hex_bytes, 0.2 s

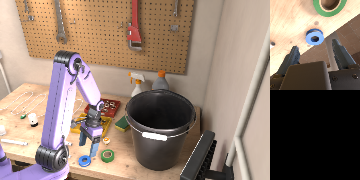R -205 723 696, -23 95 -21, 66 0 -75, 76. Camera 796, 0 52 85, 100 0 0

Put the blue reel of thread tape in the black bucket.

7FE7FF8457FD7FC7E4310
